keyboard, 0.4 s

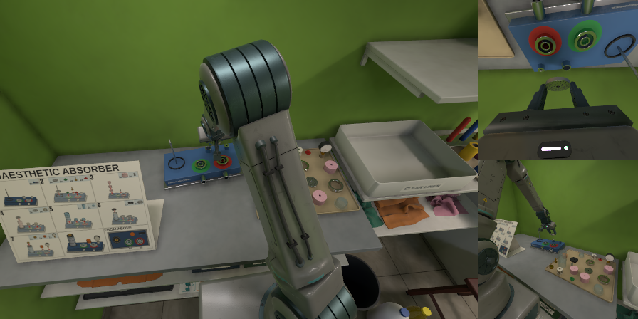R -94 563 630, -13 80 58, -98 -1 -21, 46. Base. Camera 723, 0 73 68, 100 0 0

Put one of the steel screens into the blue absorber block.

> a88 r38 s17 q7 x5
